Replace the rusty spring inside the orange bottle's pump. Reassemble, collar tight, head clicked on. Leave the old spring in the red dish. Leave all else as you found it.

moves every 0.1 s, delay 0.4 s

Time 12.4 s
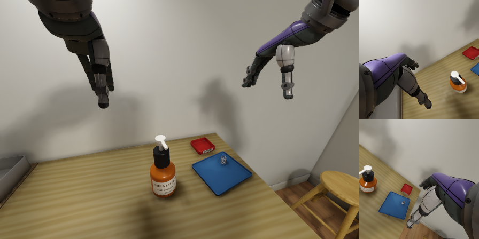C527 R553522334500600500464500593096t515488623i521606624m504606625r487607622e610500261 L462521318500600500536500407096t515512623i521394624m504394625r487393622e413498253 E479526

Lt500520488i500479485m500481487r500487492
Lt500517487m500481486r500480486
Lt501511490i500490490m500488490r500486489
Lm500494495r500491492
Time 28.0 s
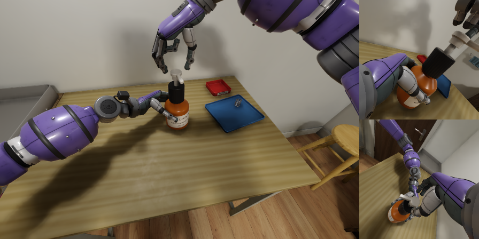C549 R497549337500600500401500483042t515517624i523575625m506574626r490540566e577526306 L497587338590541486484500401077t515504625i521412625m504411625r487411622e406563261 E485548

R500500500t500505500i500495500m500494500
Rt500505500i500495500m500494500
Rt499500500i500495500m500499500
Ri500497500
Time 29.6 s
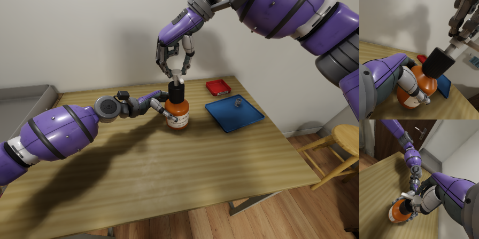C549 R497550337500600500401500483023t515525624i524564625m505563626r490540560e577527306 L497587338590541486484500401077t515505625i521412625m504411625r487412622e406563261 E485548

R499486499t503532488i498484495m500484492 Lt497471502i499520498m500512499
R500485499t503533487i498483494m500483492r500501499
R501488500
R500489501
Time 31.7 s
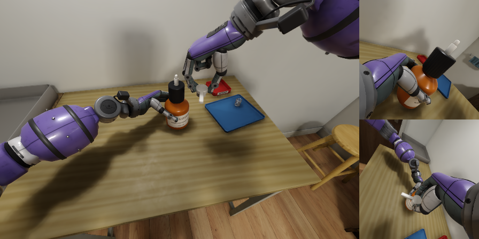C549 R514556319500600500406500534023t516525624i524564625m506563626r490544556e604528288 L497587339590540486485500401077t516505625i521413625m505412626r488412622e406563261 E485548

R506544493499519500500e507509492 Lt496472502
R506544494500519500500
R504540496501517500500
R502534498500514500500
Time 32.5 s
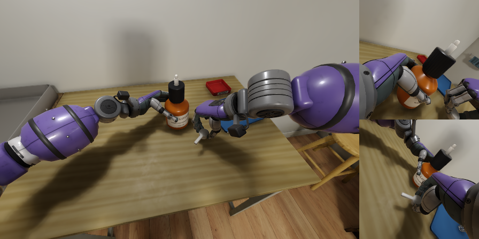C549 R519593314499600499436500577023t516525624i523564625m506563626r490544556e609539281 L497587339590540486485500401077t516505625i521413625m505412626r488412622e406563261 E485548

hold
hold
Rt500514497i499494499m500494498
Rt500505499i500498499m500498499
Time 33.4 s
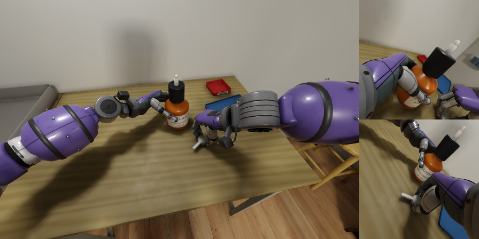C549 R519598314499600499440500580026t516524625i524565625m506564626r490544556e609541281 L497587339590540486485500401077t516505625i521413625m505412626r488412622e406563261 E485548

R499480501500509500500t500491500i500511500m500513500r500498505
R497468503500513500500t500488500i500514500m500516500r500499505
R494460506500516500500t499492500r500499505e486488518
R492457509500518500500t499497500m500505499r500499505e481485523
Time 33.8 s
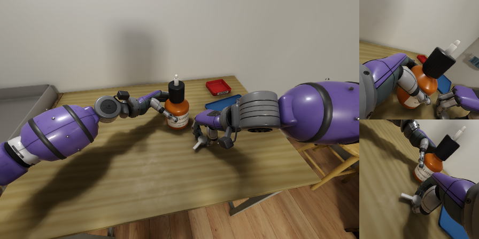C549 R519597314499600499442500582032t516521625i524569625m506567626r490543556e608541282 L497587339590540486485500401079t515507625i521413625m505412626r488412622e406563261 E485548

R491455509500518499500r500499504e476484526 Lt497472503i499520499m499511499r500505500
R491455510500519499500r500499503e471482527
R491455510500519500500
R491455510500518500500
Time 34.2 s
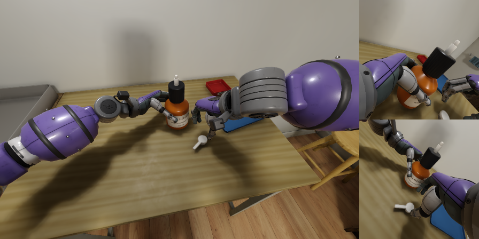C549 R517581317499600500462500593057t515511625i524582625m506583626r490541563e603537288 L497587339590541486484500401080t515507624i521413625m505412626r488412622e406563261 E485548

R490455510500518499500e470470519
R487462513500518499500e469463515 Le502501500
R484467517500519500500e467461511
R479479522500518500500e465466509
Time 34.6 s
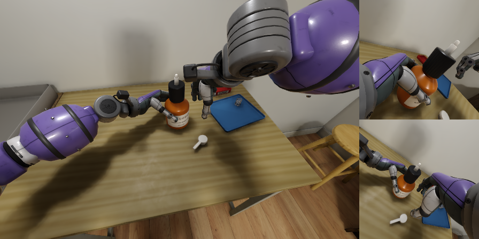C549 R514561320499600500490500599056t515511625i524582625m506582625r490540565e591528299 L497587338590540486485500401078t515506625i521413626m504412626r488412622e406562261 E485548

R475489527500517499500e462468507
R476497527500516499500e463471504
R480504522501514500500e470479502
R487514515501513501500e478487501
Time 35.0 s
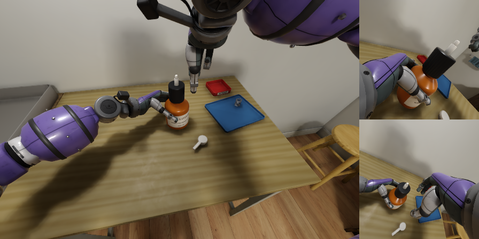C549 R507547328499600500517500598056t515511625i524582625m506582625r490540566e577513304 L497587339590540486485500401078t515506625i521413626m504412626r488412622e406563261 E485548

R494524508501513501500e484496502
R498531503500513500500e486501503
R500533501500513500500e486502503
R500528500500511500500e490504503
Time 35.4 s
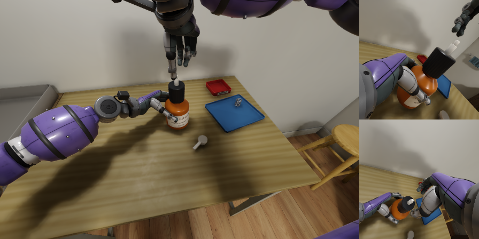C549 R498549337500600500539500592056t515511625i524582625m506582625r490540566e564503306 L497587339590540486485500401078t515506625i521413626m504412626r488412622e406563261 E485548

R500520500500509500500e490505503
R500511500500515500500e484495500
R500504500500524500500e477489498
R500500500500532500500e471487496
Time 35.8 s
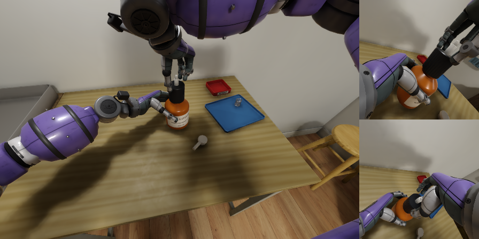C549 R498562338500600500556500583056t515511625i524582625m506582625r490540566e558504307 L497587339590540486485500401078t515506625i521413626m504412626r488412622e406563261 E485548

R500500500500538500500e467486494 Lt498474503m500512499
R500500501500541500500
R500499501500540500500e476505500
R500501500499540500500e475504499
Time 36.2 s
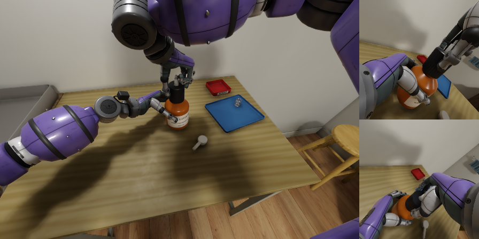C549 R498565338500600500580500559056t515511625i524582625m506582625r490540566e549501306 L497587339590540486485500401078t515506625i521413626m504412626r488412622e406563261 E485548

R500500500500539500500e480503498 L500504499
R500500500500535500500
R500501500499528500500e484497495
R500501500500516500500e487489492
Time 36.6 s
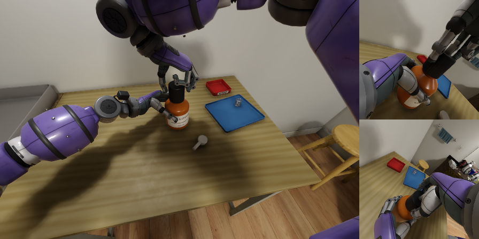C549 R498564337500600500600500502056t515511625i524582625m506582625r490540566e537500305 L497587339590540486485500401079t515507625i521413626m504412626r488412622e406563261 E485548

hold
hold
hold
hold
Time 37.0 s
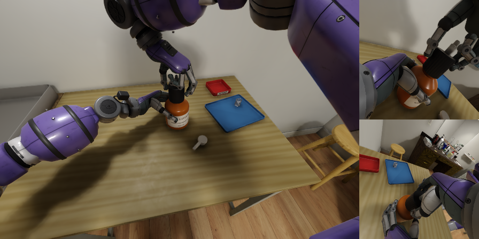C549 R498564337500600500592500461056t515511625i524582625m506582625r490540566e530500304 L497587339590540486485501401079t515506625i521413626m504412626r488412622e406563261 E485548

Rt500502500i500498500m500498500
Rt500504500i500495500m500495500
Rt500504500
Rt500504500i500495500m500495500
Rt500504500i500495500m500495500
Rt500499500i500495500m500495500
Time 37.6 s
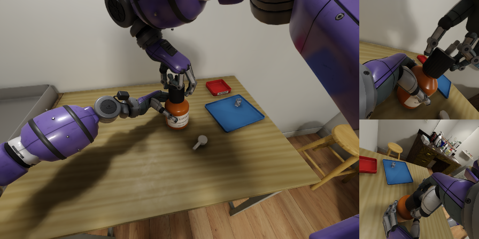C549 R498564337500600501592500461054t515512625i524581625m506582625r490540566e530499304 L497587339590540486485501401079t515506625i521413626m504412626r488412622e406563261 E485548

Rt500504500i500498500m500498500
R500500501t501520497i499492499m500493498r500500498
Rt503534491i499486497m499487496r500500497 Lt499473503i498520498
Rt504537488i498482495m499483494
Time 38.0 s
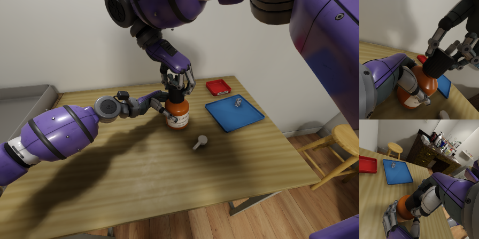C549 R498564337500600501592500461045t515515625i524575626m506575625r490540565e530499304 L497587339590540486485501401079t515506625i521413626m504412626r488412622e406563261 E485548

Rt504538488i498479495m499481494r500500497
R500500500500495500500r500500497
R500500500500488500500m500481494
R500500501500479500500r500501497
R500500501500470500500
R500500501500460500500t499538487r500501497
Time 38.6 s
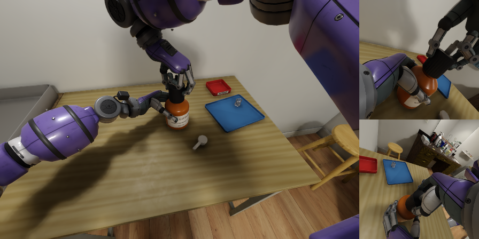C549 R498565337500600500593500462042t514518625i524575625m505575625r490540562e530499304 L497587339590540486484501401079t515506625i521413626m504412626r488412622e406563261 E485548

R500500501500452500500e526489499
R500500501500448500500t496538487r500501498
R500500501500448500500e538496501
R500500501500448500500e546505503
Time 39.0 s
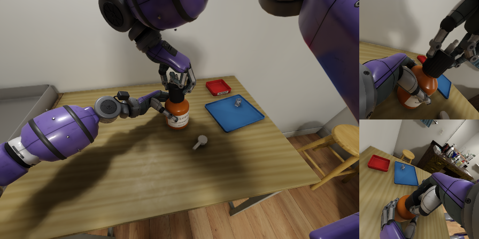C549 R498564337500600500600500498041t520517625i523575625m505573625r490541558e535495303 L497587339591540487485501401078t516506625i521412626m504412626r488412622e406563261 E485548

R500500501500449500500e548512503
R500500500500449500500
R500500500500448500500e554520498 Lt497474502i499521498
R500500500500449500500
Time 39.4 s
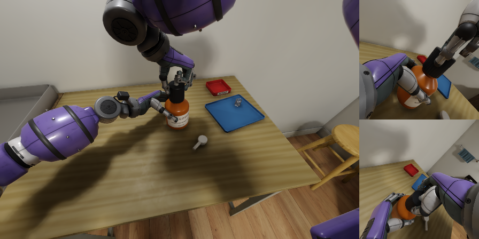C549 R498564338500600500573500569042t515517624i524574625m505574625r490542556e551494303 L497587339590540486485501401078t516506625i521412626m504412626r488412622e406563261 E485548

R501500501500449500500
R500500501500449500500e541517489
R500500501500451500500
R501500501499453501500
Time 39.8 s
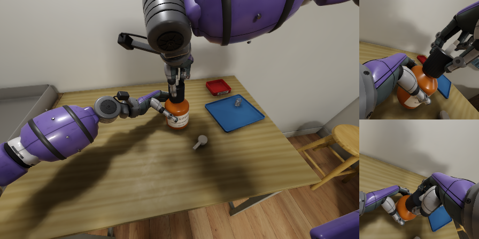C549 R497564337500600500505500600042t514517624i524574626m506574625r490542556e572501302 L497587339590540486485501401078t516505625i521413626m504412626r488412622e406563261 E485548

R501500501499456501500
R500500502499458500500e505512501
R500500502499458500500t504538488r500501500
R500500502499459500500e491515509
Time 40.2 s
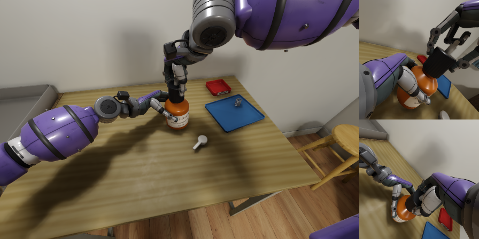C549 R497564337501600501434500575042t514517624i524574626m506574625r490542556e587509298 L497587339590540486485501401078t515506625i521413626m504412626r488412622e406563261 E485548

R500500501499455500500
R500500501499451500500
R500500501499448500500e463513519
R500500501499448499500
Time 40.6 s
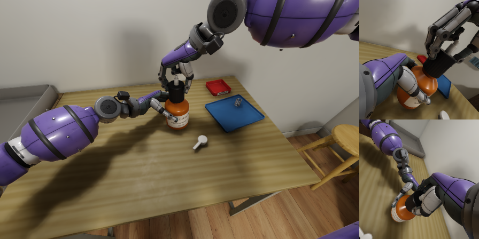C549 R497564337500600501402500521042t515517624i524574626m506574625r490543556e586515300 L497587339590540486485501401078t515506625i521413626m504412626r488412622e406563261 E485548

R499500500499448499500e448503516
R499500500499449499500
R500500500499457499500
R500500500499468499500
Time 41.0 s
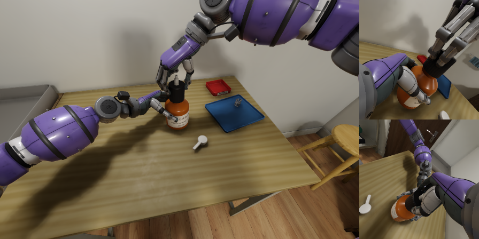C549 R497564337499600502413500451042t515518625i524574626m506574625r490543556e571521308 L497587339590540486485501401078t515505625i521413626m504412626r488412622e406563261 E485548

R500500500499481499500
hold
R500500500500499499500
hold
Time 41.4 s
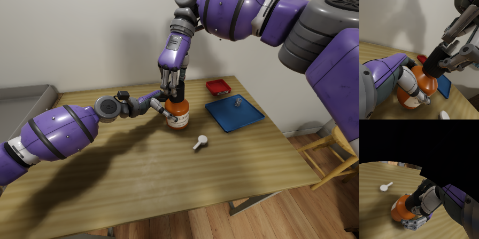C549 R498564337499600501464500407042t515518625i524574626m506574625r490543556e553522311 L497587339590540486485501401078t515505625i521413626m504412626r488412622e406563261 E485548

Rt501531491i498483496m500485495
R500500500500501500500t500512498i499494499m500494498
Rt500499500i500501500m500501500
R500500501500502500500t500499500i500501500m500501500
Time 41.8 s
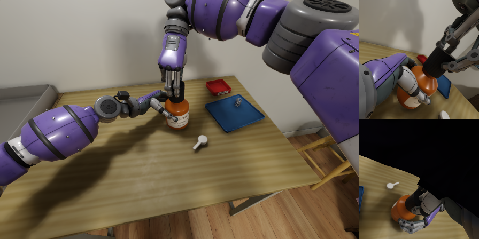C549 R497564337499600500475500403042t515517625i524574626m506574625r490543556e551522311 L497587339590540486485501401078t515506625i521413626m504412626r488412622e406563261 E485548

Rt500499500i500502500m500502500e500496500
R500500500500503500500t500499500i500502500m500502500
R500500500500506500500t500495500i500504500m500504500r500499501
R500500500500516500500t500493500i499507500m500507500r500498505
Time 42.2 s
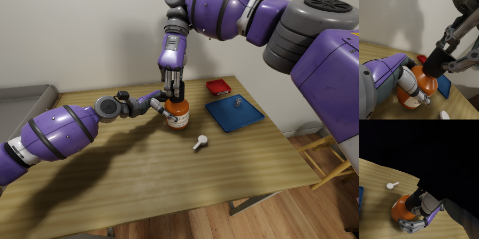C549 R497564337500600500473500404045t515515625i524576626m506576626r490543556e551522311 L497587339590540486485501401078t515506625i521413626m504412626r488412622e406563261 E485548

R500500501500527500500t500496500i499504500m501505500r500499505
R500500501500539500500t500499500m501502500r500499505e540499494
R500500500500548501500t500501500r500499505
R500499500500551501500r500499504e550494485
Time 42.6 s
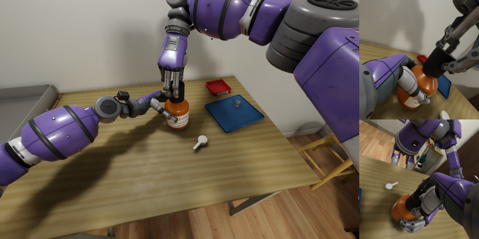C549 R497564337500600500465500406052t515512625i525579626m506579626r490543557e555521311 L497587339590540486485501401078t515506625i521413626m504412626r488412622e406563261 E485548

R500499501500552501500t500501500r500499503
R500500501500552501500e539487481
R500501500500550501500
R500499500500547501500e520474483
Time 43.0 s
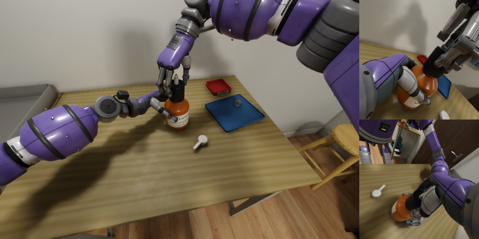C549 R498563337501600501418501443058t515510625i524583626m507583626r490541564e574519307 L497587338590540486485501401078t515506625i521413626m504412626r488412622e406562261 E485548

R500499500500542501500
R500500500500541501500
R500501500499540501500e499492498
R500500500499540501500e494504505
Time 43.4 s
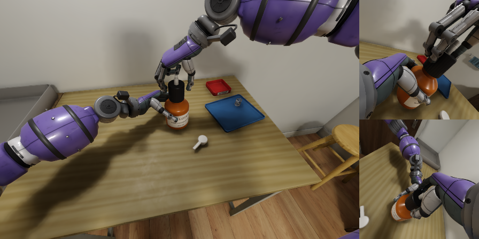C549 R497564337501600501401501516057t515510625i524583626m507583626r490540566e586512299 L497587339590540486485501401078t515506625i521413626m504412626r488412622e406563261 E485548

R500500501500544500500
R499500502500549500500
R499500501500551500500
R500500501500553500500e455485512
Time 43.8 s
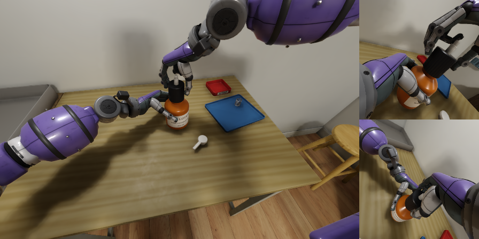C549 R498564337500600500428500570057t515510625i524583626m507583626r490540566e586508298 L497587339590540486485501401078t515506625i521413626m504412626r488412622e406563261 E485548

R500500501500554500500
R500500501500553499500e449491509
R500501500499552499500e450491505
R500500500499553499500
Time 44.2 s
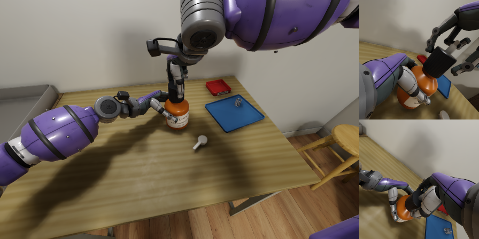C549 R498564337499600500492500600057t515510625i524583626m507583626r490540566e572503303 L497587339590540486485501401078t515506625i521413626m504412626r488412622e406563261 E485548

R500500499500553499500e456496500
R500501499500552500500e460495497
R500499500500552500500e465501498
R500500500499552500500e470508500
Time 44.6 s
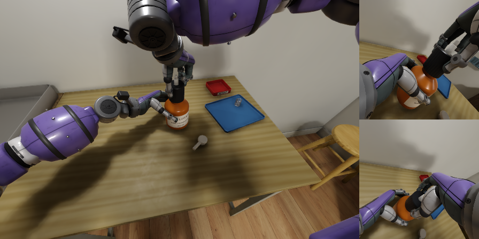C549 R498564338499600500566500575057t515510625i524583626m507583626r490540566e552500306 L497587339590540486485501401078t515506625i521413626m504412626r488412622e406563261 E485548

R500500500500545500500e478506499
R500501500500535500500e481499496
R500500501500523500500e483493494
R500499501500509500500
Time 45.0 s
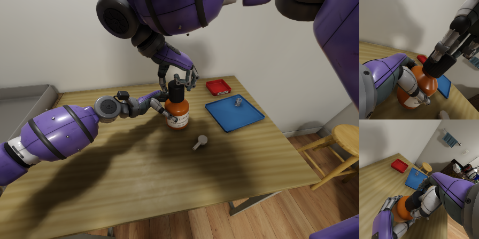C549 R498564337500600500600500506057t515510625i524583626m507583626r490540566e536500305 L497587339590540486485501401078t515506625i521413626m504412626r488412622e406563261 E485548

hold
hold
Rm500499500
R499501500500499500500t500505500i500495500m500495500
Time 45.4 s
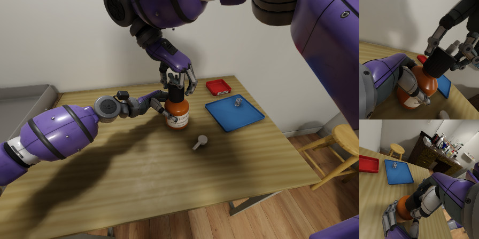C549 R498564337500600501592500461057t515510625i524583626m507583626r490540566e530499304 L497587339590541486485501401078t515506625i521413626m504412626r488412622e406563261 E485548

R499501500500498500500m500495500
R499500500500496500500i500495500m500495500
R500500500500493500500t500504500i500495500m500494500 Lt499473503m501510499r500505500
R500500501500483500500t500499500i500494500m500494500
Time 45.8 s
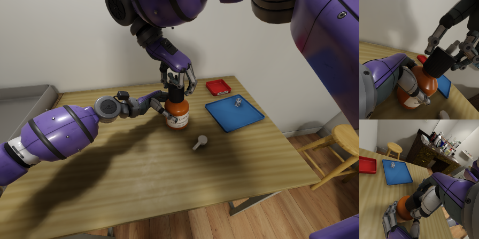C549 R498564337500600500592500461055t515511625i524582626m507581626r490540566e530499304 L497587339590540486485501401078t515506625i521413626m504413626r488412622e406563261 E485548

R500500501500472500500i500494500m500499500
R500500500500460500500t500505499i500498499m500498499
R500500500500452500500t501514498i500496499m500495498r500501498
R499500501500448500500t501521496i499493498m500491497r500500497
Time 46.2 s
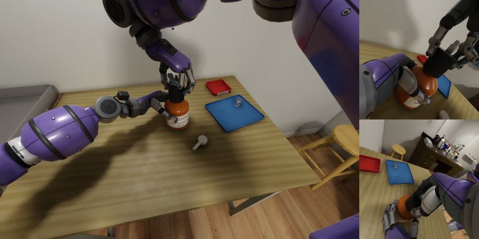C549 R498564337500600500597500474046t515514625i524575626m506575626r490540566e531498303 L497587339590540486485501401078t515506625i521413626m505412626r488413622e406563261 E485548

R500500501500448500500i499491498r500500497e537496501
R500499500500448500500t500520496i499489498m500490497r500500497e546507505
R500499501500448500500t500519497r500500497e550514505
R499499501500447500500r500500497
